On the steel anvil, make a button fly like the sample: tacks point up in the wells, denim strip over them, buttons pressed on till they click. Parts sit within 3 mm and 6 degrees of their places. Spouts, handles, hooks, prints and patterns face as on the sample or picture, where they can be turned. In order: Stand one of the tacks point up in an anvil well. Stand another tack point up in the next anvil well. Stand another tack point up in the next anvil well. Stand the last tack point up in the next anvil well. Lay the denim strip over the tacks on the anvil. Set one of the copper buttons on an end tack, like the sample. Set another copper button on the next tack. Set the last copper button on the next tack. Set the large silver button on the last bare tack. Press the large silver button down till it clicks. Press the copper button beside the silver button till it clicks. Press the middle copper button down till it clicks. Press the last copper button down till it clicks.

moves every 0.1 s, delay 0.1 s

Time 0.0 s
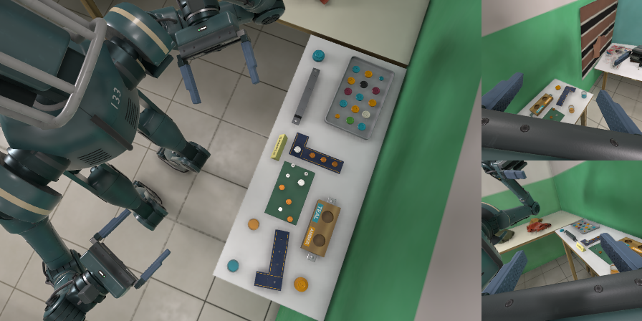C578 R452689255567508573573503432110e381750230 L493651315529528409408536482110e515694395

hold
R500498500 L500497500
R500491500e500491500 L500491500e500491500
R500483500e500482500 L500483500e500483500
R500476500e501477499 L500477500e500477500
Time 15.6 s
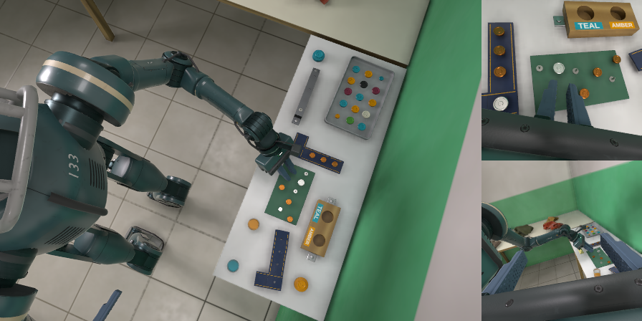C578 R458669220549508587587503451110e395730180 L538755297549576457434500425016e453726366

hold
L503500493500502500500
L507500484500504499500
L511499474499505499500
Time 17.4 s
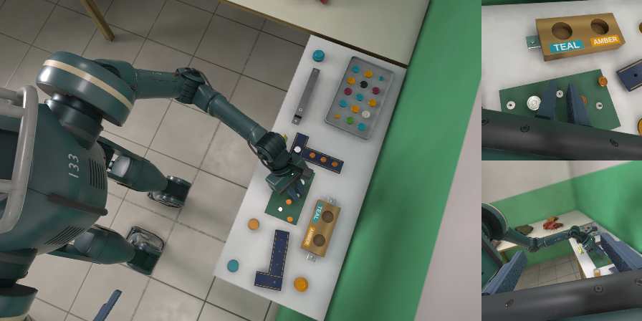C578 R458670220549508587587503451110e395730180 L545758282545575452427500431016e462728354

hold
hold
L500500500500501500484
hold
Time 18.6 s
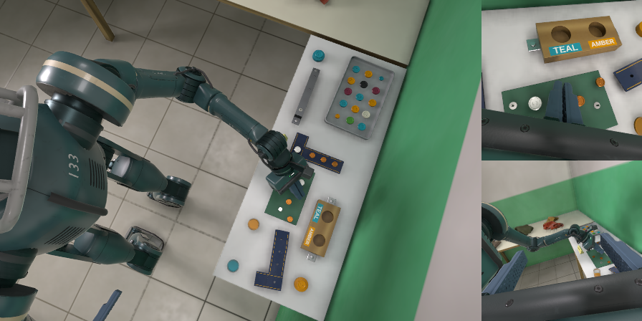C578 R458670220549508587587503451110e395730180 L545754283545575452427500432002e463727355

L503474530500493500500e497494517
L505486544500490500500e490494524
L506493550500489500500
L506496551500488500500
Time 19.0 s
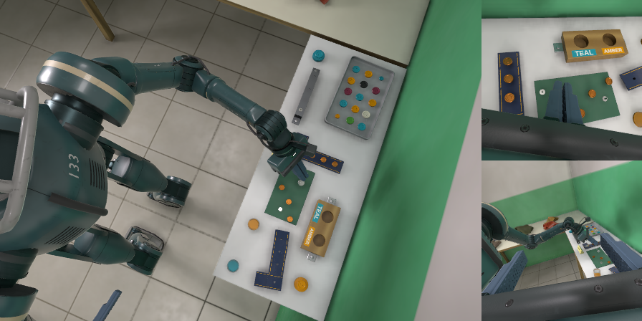C578 R458670220549508587587503451110e395730180 L546744297550575457435500424002e461724362

L506497551500488500500
L507499551500488500500
L507501551500488501500e485494518
L506502551500488501500e484495515
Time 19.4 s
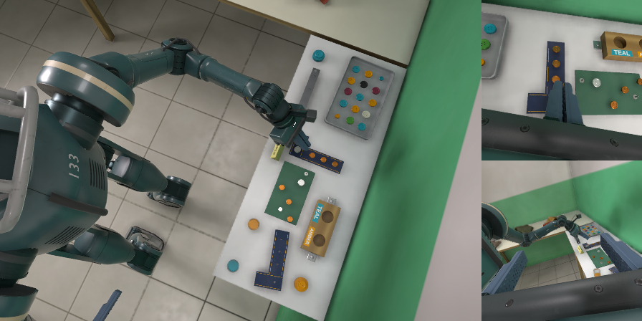C578 R458669220549508587587503451110e395730180 L548743319557575466449500414002e455720373

L506503551500488500500
L506504551501488500500
L506506550501488500500
L505508548500489500500
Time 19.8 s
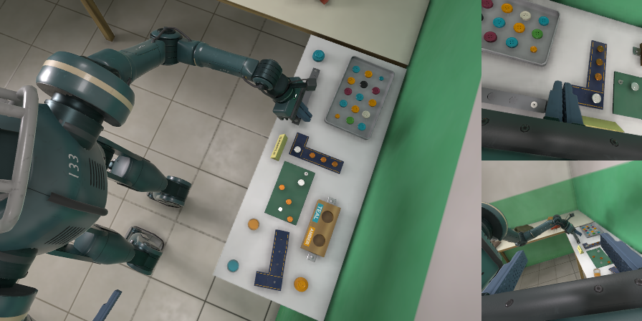C578 R458669220549508587587503451110e395730180 L550744338561575475463500407002e448718379

L504511542500491500500
L504512532501493500500
L503512518
L501511506500499500500
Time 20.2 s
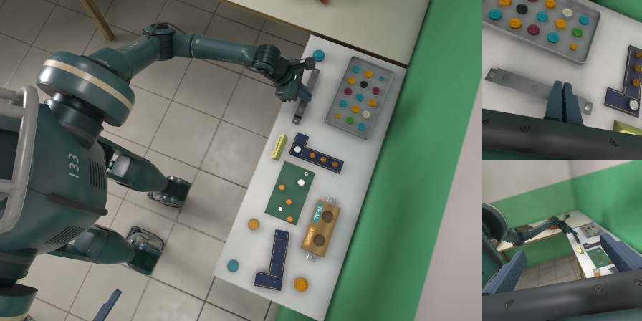C578 R458669220549508587587503451110e395730180 L552748357564575484476500403002e444717382

hold
L499502499
hold
hold
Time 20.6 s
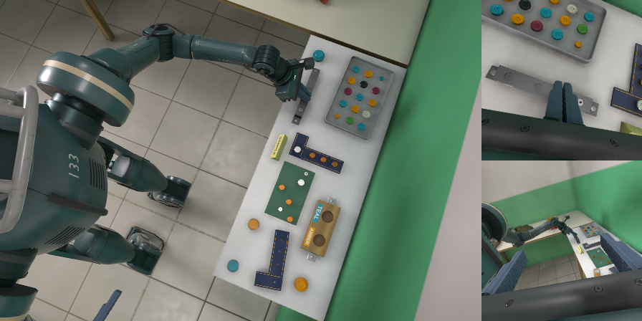C578 R458669220549508587587503451110e395730180 L552751357564575484476500403002e444717381

L501504500
L501506500
L500505500
hold
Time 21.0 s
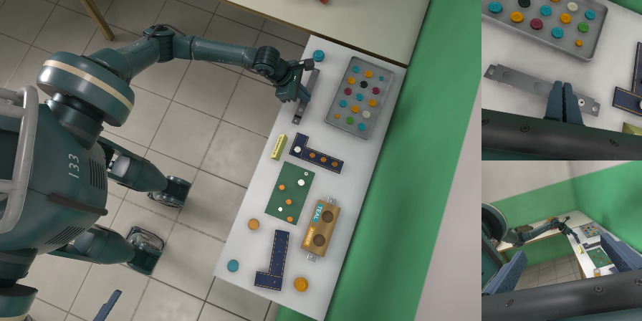C578 R458670220549508587587503451110e395730180 L552752358564575484476500403002e444718381

hold
hold
L500500500500500500514
hold
hold
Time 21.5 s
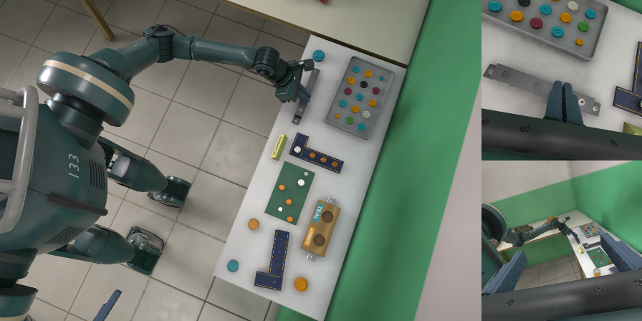C578 R458669220549508587587503451110e395730180 L552752358564575484476500403002e444718381

hold
hold
hold
L500494499
L500488495
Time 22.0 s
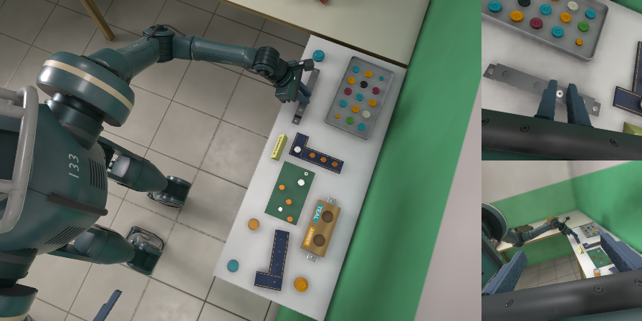C578 R458669220549508587587503451110e395730180 L552752358564575484476500403016e443718381

L500484481500503500500
L499485465500507500500e510502494
L499488455500510500500
L499492451500512500500
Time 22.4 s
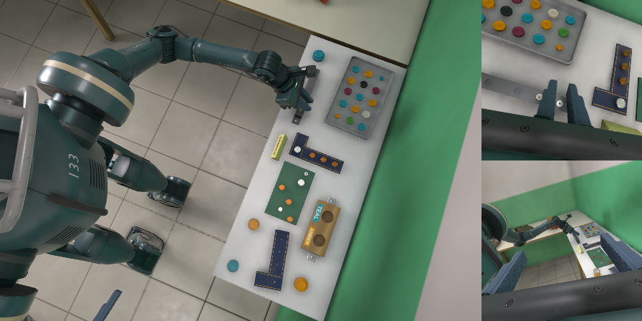C578 R458669220549508587587503451110e395730180 L552746347563575480470500405016e446718380

L499495449500512500500
L499497448500512500500
L499500447500513500500
L499503448499513499500
